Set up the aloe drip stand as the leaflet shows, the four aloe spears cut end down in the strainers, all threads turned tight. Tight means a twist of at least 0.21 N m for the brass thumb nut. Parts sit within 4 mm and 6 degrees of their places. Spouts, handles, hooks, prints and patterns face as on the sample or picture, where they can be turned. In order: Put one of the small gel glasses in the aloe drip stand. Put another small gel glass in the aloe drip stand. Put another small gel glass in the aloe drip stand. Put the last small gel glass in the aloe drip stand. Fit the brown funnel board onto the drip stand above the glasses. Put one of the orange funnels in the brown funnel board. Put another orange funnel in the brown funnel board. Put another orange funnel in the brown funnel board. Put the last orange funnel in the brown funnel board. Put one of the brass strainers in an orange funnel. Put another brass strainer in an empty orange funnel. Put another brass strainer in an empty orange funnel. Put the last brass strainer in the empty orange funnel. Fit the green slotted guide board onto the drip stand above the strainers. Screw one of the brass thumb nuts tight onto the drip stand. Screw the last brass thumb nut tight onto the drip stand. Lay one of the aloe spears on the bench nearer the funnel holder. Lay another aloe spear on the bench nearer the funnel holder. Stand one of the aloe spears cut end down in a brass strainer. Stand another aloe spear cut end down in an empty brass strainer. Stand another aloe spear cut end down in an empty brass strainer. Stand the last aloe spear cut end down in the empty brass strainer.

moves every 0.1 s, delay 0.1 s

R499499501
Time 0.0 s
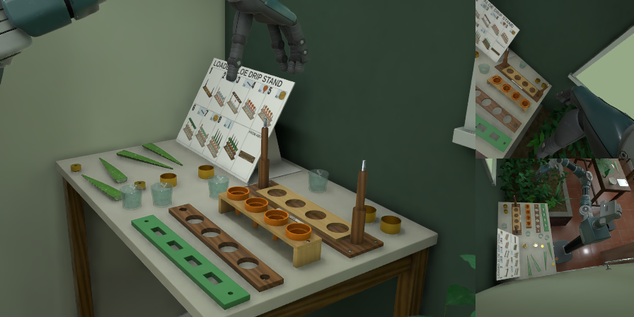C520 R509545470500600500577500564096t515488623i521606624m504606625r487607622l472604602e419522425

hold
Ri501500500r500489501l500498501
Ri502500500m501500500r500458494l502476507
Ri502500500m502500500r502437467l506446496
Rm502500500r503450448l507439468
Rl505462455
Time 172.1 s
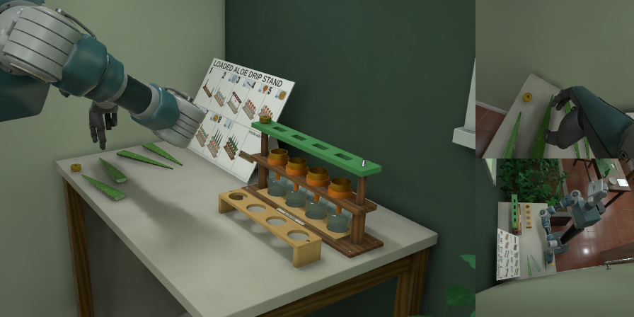C520 R405624613500600499461501592048t515515624i524578625m507578625r490540566l479539559e466583530

R462518508500491501500
R474521505501494501500
R487519501
R496514499500499500500e492510497
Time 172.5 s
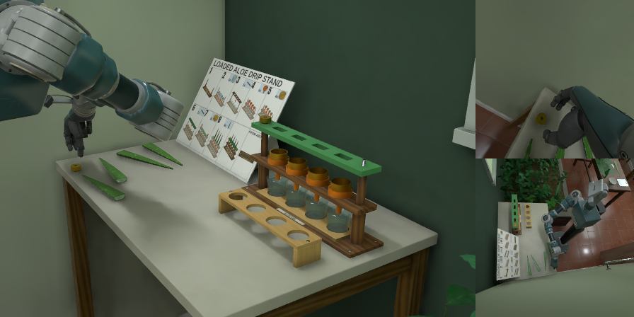C520 R386633618500600500446500584048t515515624i524578625m507578625r490540566l479539559e455584537

R499508499e495508496
hold
R500499499
hold
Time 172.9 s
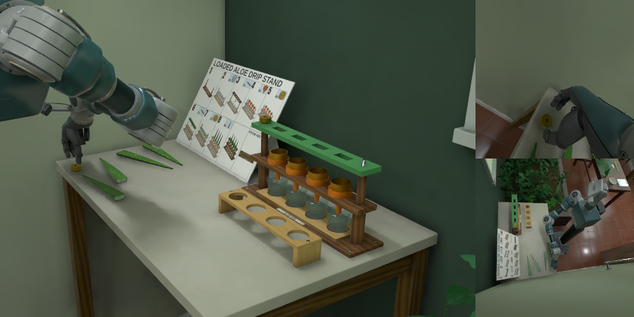C520 R385637618500600500445500584048t515515624i524578625m507578625r490540566l479539559e452587536

R500500499t500503500i500497500m500498500
R499503500t500505500i500495500m500496500
R498506501m500496500
R498511501t500504500i500495500m500496500
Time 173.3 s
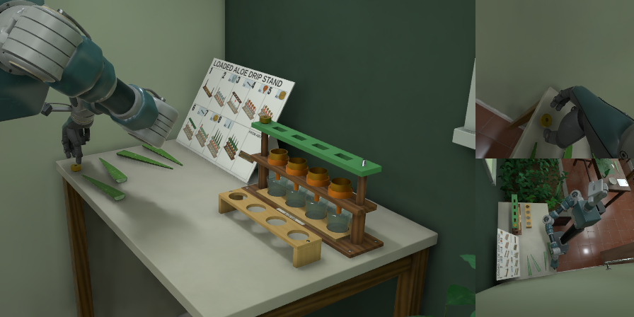C520 R385638618500600500446500584043t515517624i524576625m507576625r490540566l479539559e452587536

R498514500t500504500i500495500m500496500
R499513500i500495500m500496500
R499509499t500504500i500495500m500496500
Rt500499500i500495500m500496500
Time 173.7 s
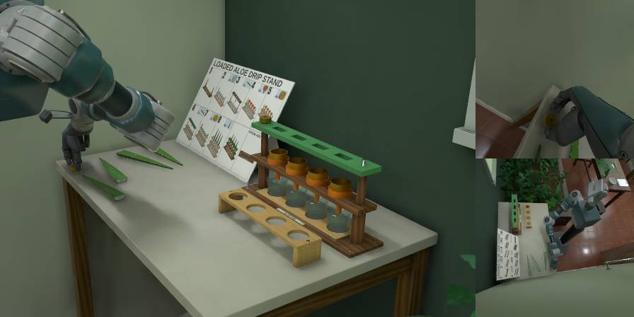C520 R384643619500600500446501584033t515522624i524569625m507571625r490540566l479539559e450589535

R500501499i500495500m500496500
Ri500495500m500496500
Ri500495500m500496500
Ri499495500m500496500
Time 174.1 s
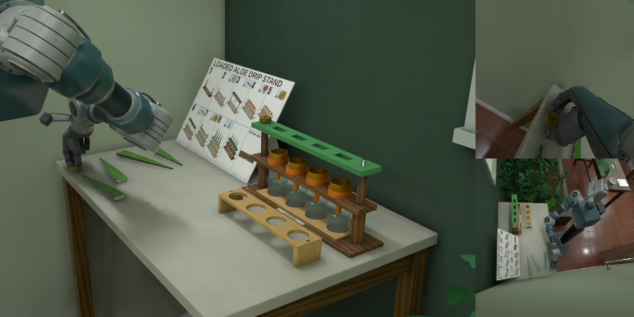C520 R384644619500600500445500584028t515521624i524563625m507566625r490540566l479539559e450589535

Ri499495500m500496500
Ri499500500m500496500
Rm500496500
Rt500502500i500499499m500501500
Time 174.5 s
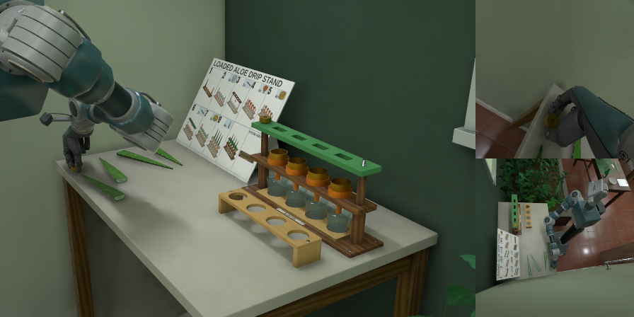C520 R384644619500600500446500584026t515520624i524559626m507561625r490540566l479539559e450589535

Rt500507499i500496499m499499499
Rt501512498i500494498m499497498r500500497l500500498
Rt501512498i499494498m500495498
Rt501509499i499495499m500496499r500500497l501500497
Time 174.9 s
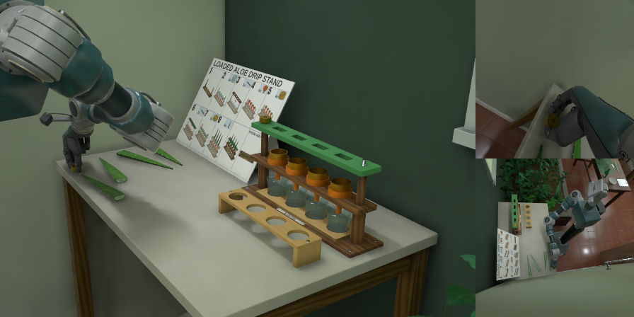C520 R384644619500600500446500584024t515521624i524559625m506561625r490540565l479539559e450589535

Rr500500497
Rr500500497l501501498
Rr500500497l500500498
hold
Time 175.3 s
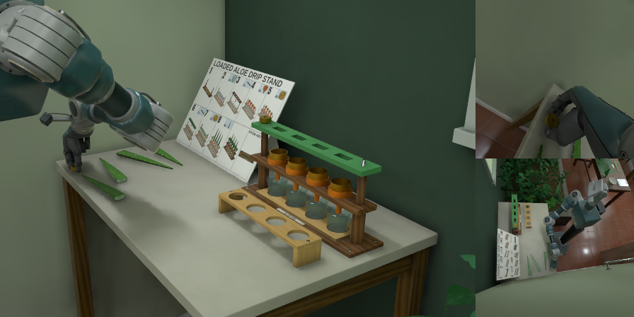C520 R384644619500600500446500584023t515522625i524559626m506561625r490540561l479539556e450589535

Rr500501497l500500498
R500497499
R500491499
R502482497r499501499l500501499
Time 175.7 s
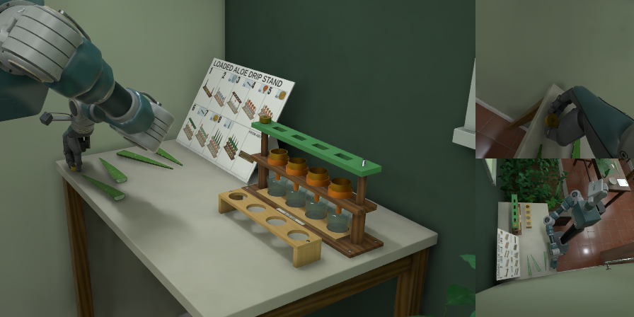C520 R384643619500600500446501584023t515522625i524559626m506561625r490541558l479540553e450589535

R505474495
R516471490
R530473482t500510498i499494498m500496498r500501499l500501499
R540479476t500511498i499493498e541492478
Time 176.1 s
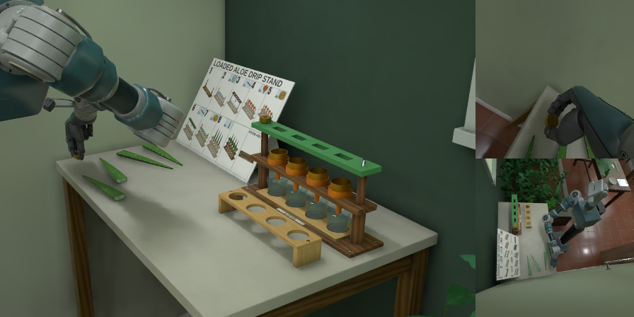C520 R389632616500600500446500584023t515522625i524559626m506561625r490541557l478541552e456586534

R544484473t500512498m500495498r500501499l500501499e542491473
R545487472r500501499
R545487472
R545487473t502512498
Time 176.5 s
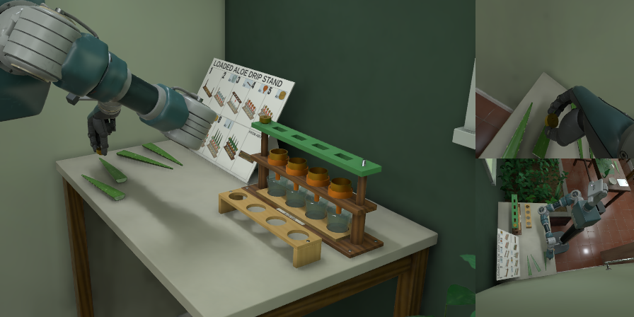C520 R407626606500600500446500584023t514522625i524558626m506561625r490542556l478542551e473583523

R545487474
R545488473
R545487473
R545487473
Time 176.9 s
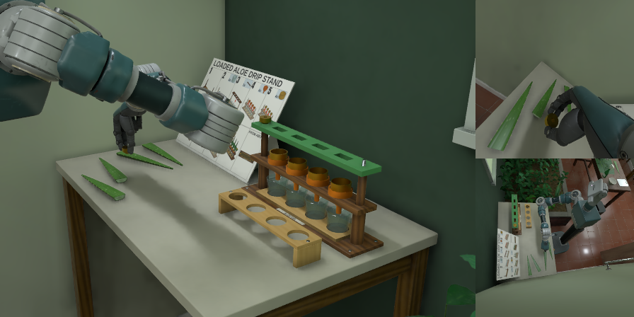C520 R429620592500600500446500584022t515522625i524558626m506561625r490543556l478542551e487579506

R545487474e522482460
R544488474e519481460
R544487474
R544487474
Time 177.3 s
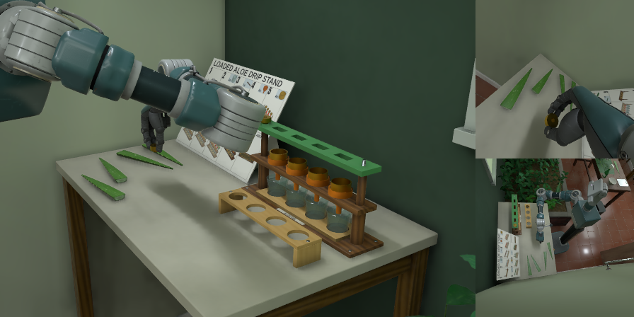C520 R450614580500600500446500584022t515522625i524558626m506561625r490543556l478542551e497571488

R545487473
R545487473
R545487474
R544487474
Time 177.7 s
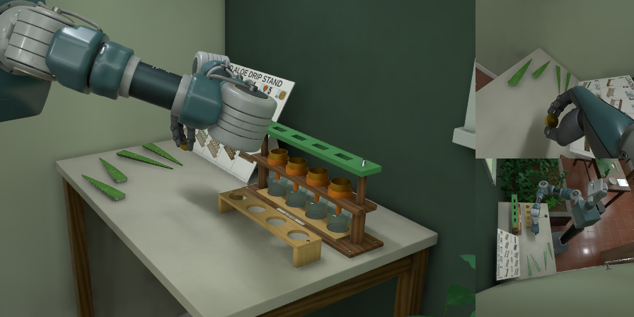C520 R468610570500600500446500584022t515522625i524558626m506561625r490543556l478542551e500565471

R544488474
R544487473
R545487474e499486476
R545487474500500500500i498493497m500496498
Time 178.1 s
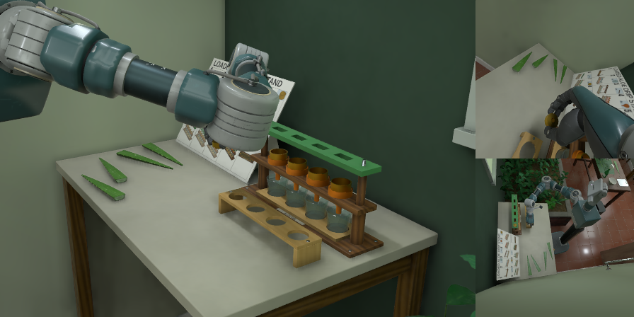C520 R490604557500600500446500584022t515522625i524558626m506561625r490543556l478542551e500560458

R544487474
R544487473
R545487473
R545487474
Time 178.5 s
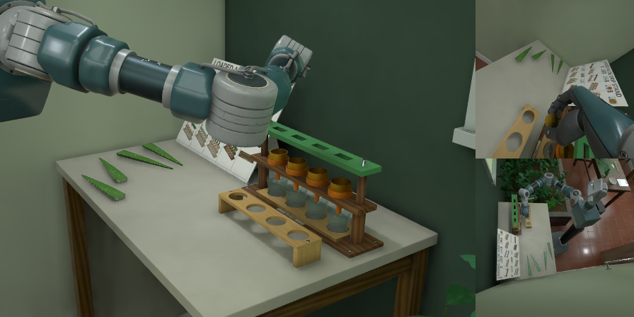C520 R510598545500600500445500584023t515522625i524559625m506561625r490543556l478542551e499555450

R544487474
R544486474e502491501
R544487473e503490504
R544486473
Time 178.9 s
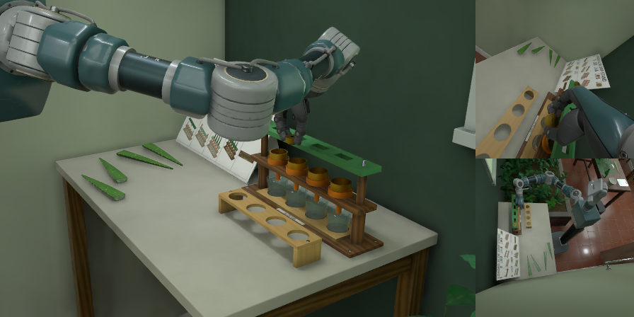C520 R531593533500600501446500584023t515522625i524559625m506561625r490543556l478542551e499552449

R544487474
R544487474
R544488474
R537494478
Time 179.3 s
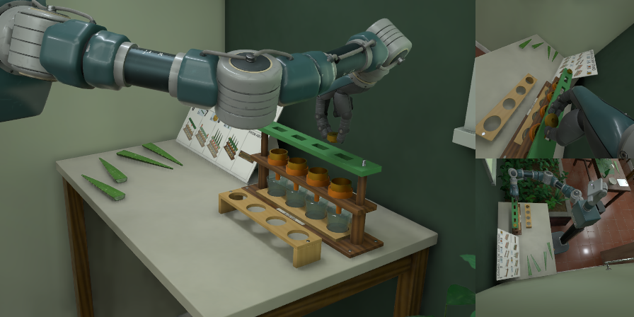C520 R551587521500600501445499584023t515522625i524559625m506561625r490543556l478542551e502549454

R528506483
R517513489499500500500
R506513495
R499510499t501510498m500497499
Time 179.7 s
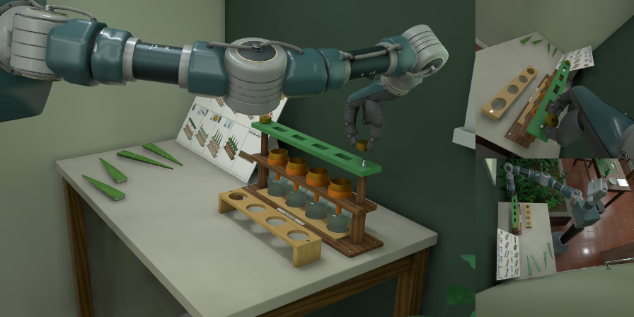C520 R562590515499600501446499584023t515522625i524558625m506561625r490543556l478542551e504546465

Rt500508498i499494498m500498499
R497500500
hold
hold
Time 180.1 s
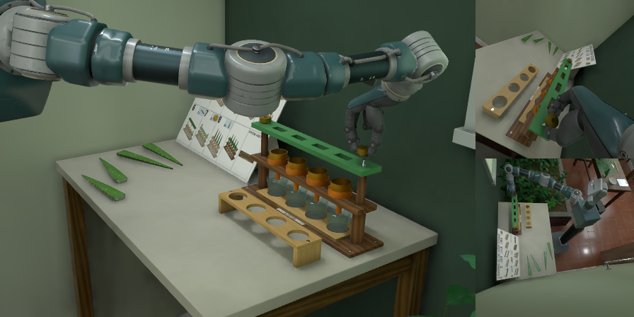C520 R563592514500600500446500584023t514522624i524558625m507561625r490543556l478542551e504547466

hold
hold
R496498501
hold
R496498501
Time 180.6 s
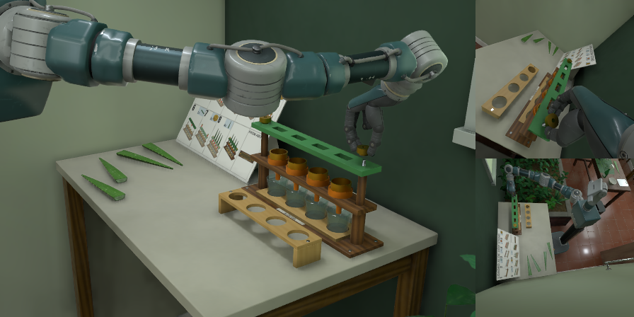C520 R563592515500600500446500584023t514522624i524558625m507561625r490543556l478542551e504547466

hold
R497499500t502509499
hold
R498500498
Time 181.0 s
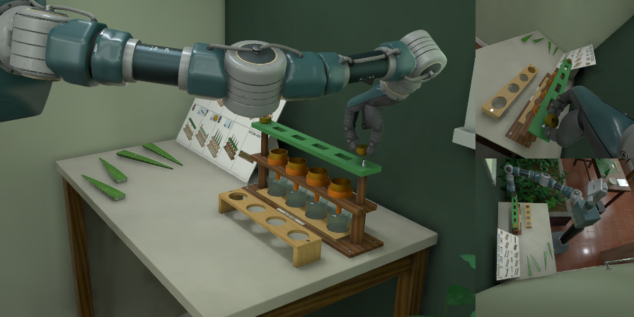C520 R562592515500600500446500584023t514522624i524558625m507561625r490543556l478542551e504547466

R499502496
R499505496
R499507498
R498507499
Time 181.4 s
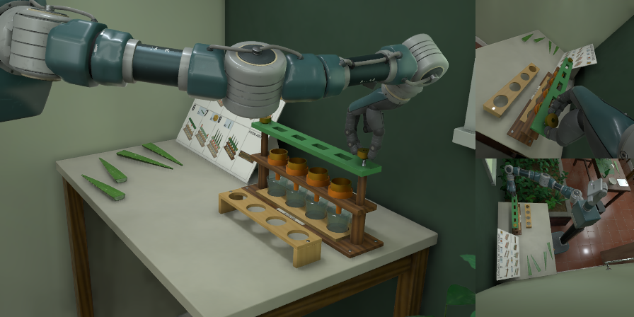C520 R563594514500600500446500584023t515522625i524558625m507561625r490543556l478542551e504548466

R497506500
R497504500
hold
R497499499
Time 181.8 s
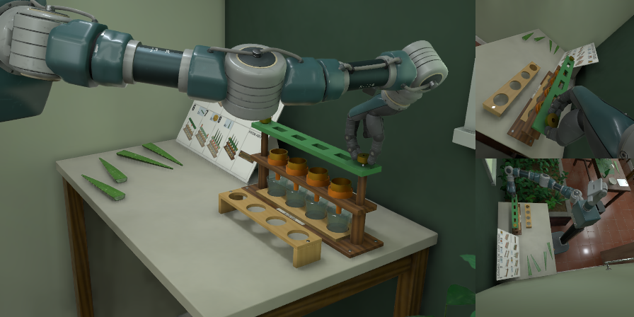C520 R563596514500600500445500584023t515522625i524559625m507562625r490543556l478542551e504549466

hold
Rt501508499i499495499
R498500500t501503500i500498500m500499500
R498500502500500499500t500499500i500500499m500501500
R496501505i500501500
R493502508t500499500i500502500m500502500
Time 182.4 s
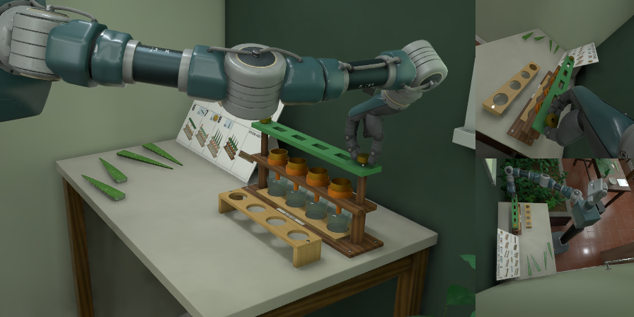C520 R563597514500600500446500584025t515520625i524559625m507562625r490543556l478542551e504549467

R491502511t500499500i500503500m500503500
R490501512t500500499i500504500m500504500
R487500510t501499499i500514500m500512500r500500503l501498502e500501495
R484500507t501497499i500518500m500516500r500499504l500499503
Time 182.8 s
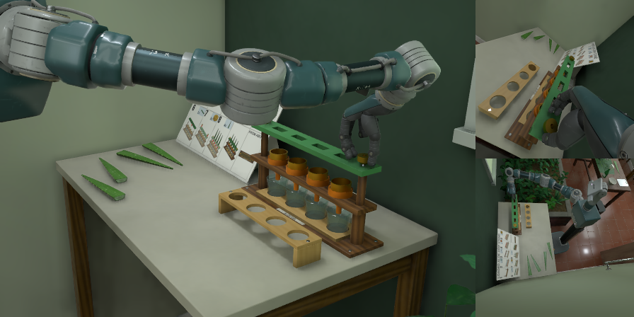C520 R561597517501600499446501584043t514507624i524563625m507566625r490543556l478542551e503550465

R482500508t502496500i500521500m500519500r500498507l501498505
R483500513r500499504
R488500517t499500500r500501503l500500502
R494500518t497503500r500500502l500500502
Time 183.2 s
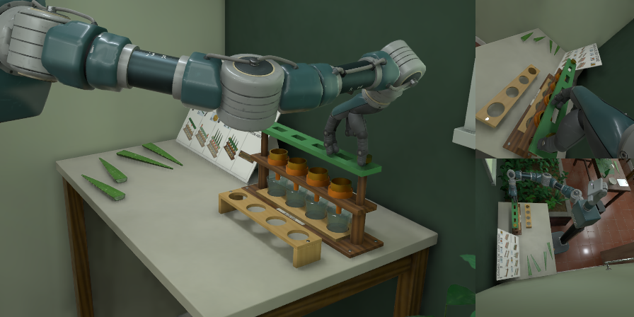C520 R555598520501600499446501584073t520498624i524586626m507586625r490541562l479540556e502551459

R501500516t493505500
R508499512t490505500r500500502l500500502
R512499505t489504500r500500502
R514501497t484499500r500499501
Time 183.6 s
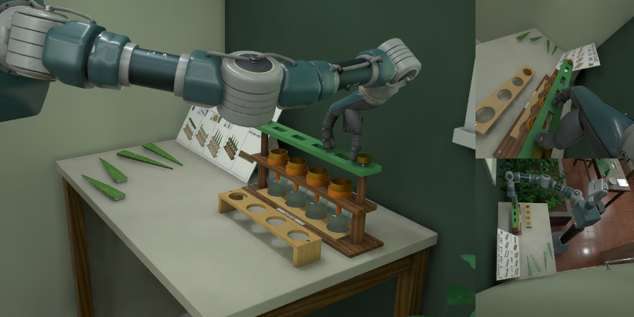C520 R556597526500600500446500584065t524507624i524587626m507587625r490541565l478540558e503551465

R512501489t487495499r500499501
R508500483t491491499l501499501
R502499481t497490499
R495499483t502491500
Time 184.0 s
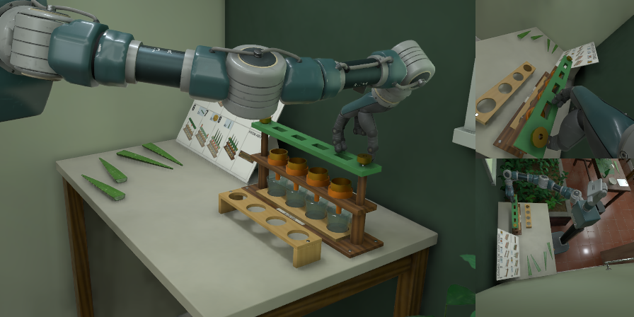C520 R562598523500600500446500584066t506506624i524587626m507587625r490540566l479539559e504550470

R488499490t504494500
R485498498t506498501
R485499505t506503501
R486500511t506506501
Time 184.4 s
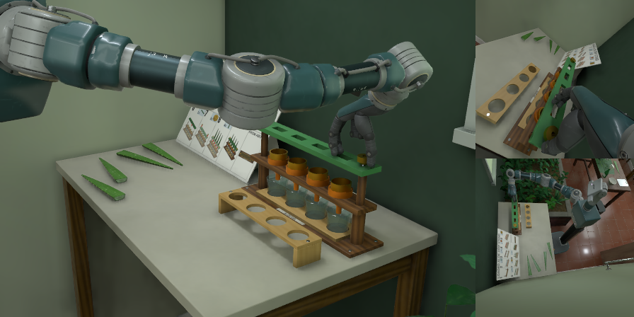C520 R558598518501600500446501584076t510495623i524587626m507587625r490540566l479539560e503551462

R489499515t505510501
R493499518t501512501
R500500518t496512501e503498518
R508500513t493510501e504494523
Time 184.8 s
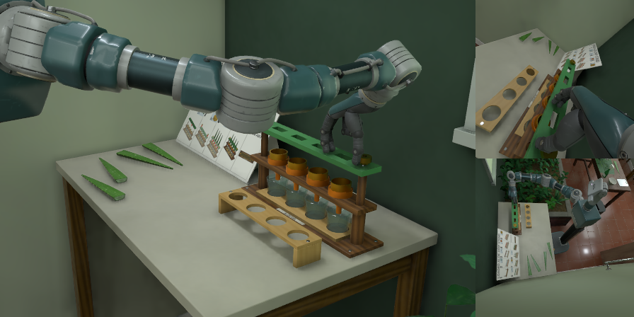C520 R554598523500600500446500584072t524500624i524587626m507587625r490540566l479539560e502552461

R513500505
R514500496t489501500
R511500489t490497499
R507500483t492492499
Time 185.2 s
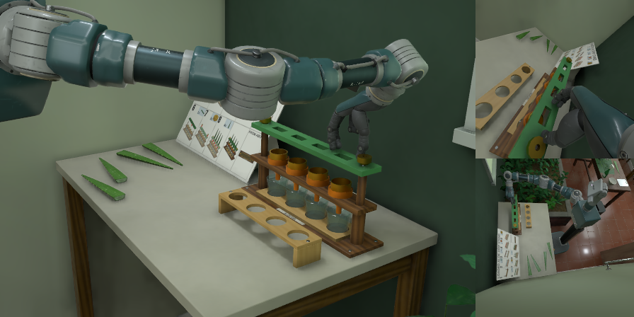C520 R560598526500600500446500584058t515514625i524587626m507587625r490540566l479539560e504550469

R501500481t497489499
R495500482t502487500
R489500488t506489500
R484499495t509494501
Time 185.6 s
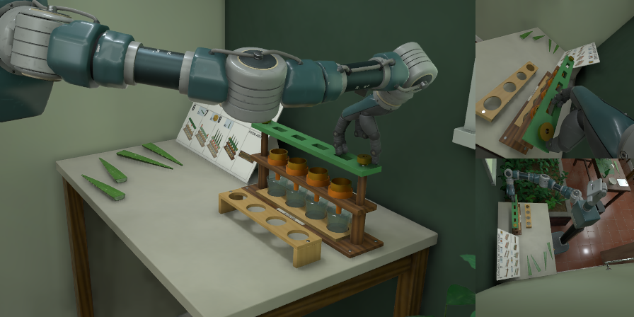C520 R561598519501600500445500584070t505502623i524587626m507587625r490540566l479539560e504550466

R483499504t510499501
R485499511t509502501i500501500
R490500516t507505501
R496499518t502508501
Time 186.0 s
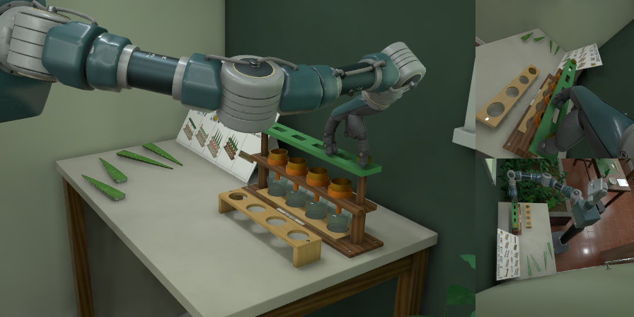C520 R555598520501600500446501584077t519495624i524587626m507587625r490540566l479539560e502552459

R502499516t497509501
R508500512t495510501
R511500505t489508500
R514500498t484506500
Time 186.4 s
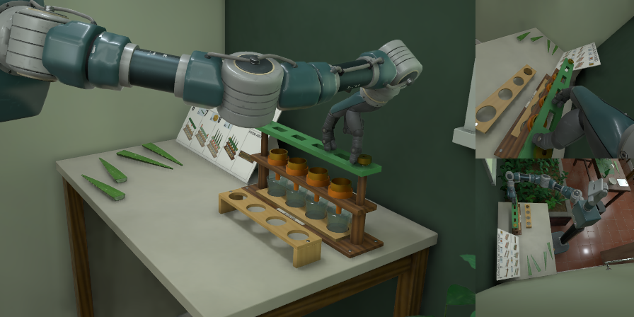C520 R556598526500600500447500585068t531504624i524588626m507587625r490540566l479539560e503552465

R513501491t482499500
R509501483t485491500
R503501480t490487499
R496500480t497485499
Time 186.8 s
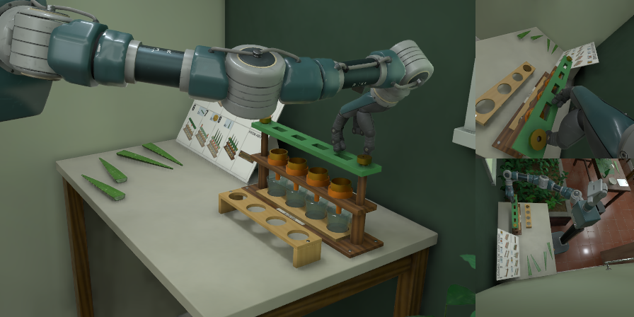C520 R561598524500600500445500584059t509514624i524588626m507587625r490540566l479539560e504550471

R488499487t502487500
R484499495t505492501
R484499505t507497501
R486500512t508501501e499500496
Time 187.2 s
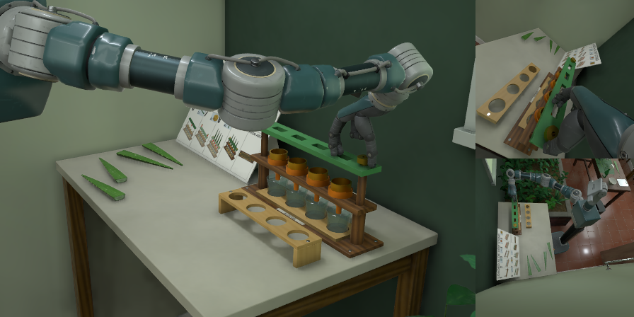C520 R558598518501600500446500584077t507495623i524588626m507587625r490540566l479539560e503551461

R490499516t508506501
R495499518t504509501
R501500517t498511501
R508500513t494511501
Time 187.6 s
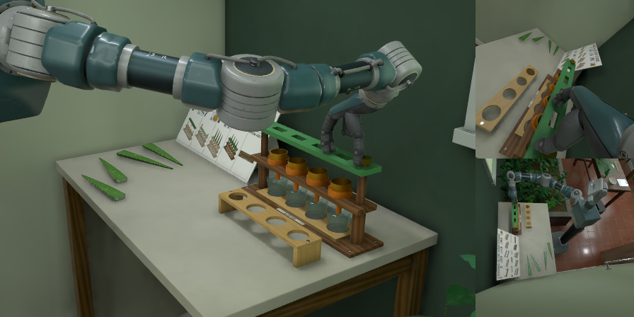C520 R555598523500600500446500584075t525497624i524588626m507587625r490540566l479539560e503551461

R512499505t488510501
R514500498t484508501
R514501490t482500500
R510501483t485493499
